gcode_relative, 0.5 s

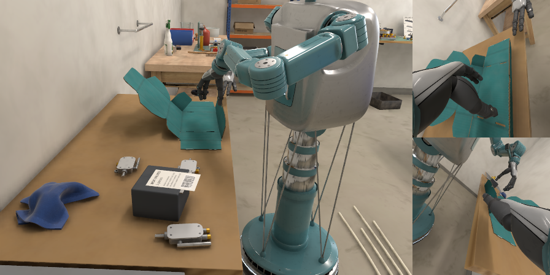R 222 -378 863, 11 22 -97, 42 87 25, 30, tips 55 104 74, 27 144 97, 4 154 101. L 387 -62 961, -1 0 -100, -45 89 0, 78, tips 16 -1 125, 21 -93 126, 4 -94 126. Base. Camera 700 1126 1331, -22 -89 -40, -97 23 2

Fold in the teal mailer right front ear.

T1 G91 G1 X0.8 Y-0.8 Z0.0
T2 G91 G1 X-16.7 Y7.3 Z3.9 A1.5 B1.4 C19.0 S59.5
T2 M100 (thumb) 0.1 -9.0 0.0
T2 M100 (index) 0.6 9.4 0.1
T2 M100 (middle) 0.1 10.1 0.0
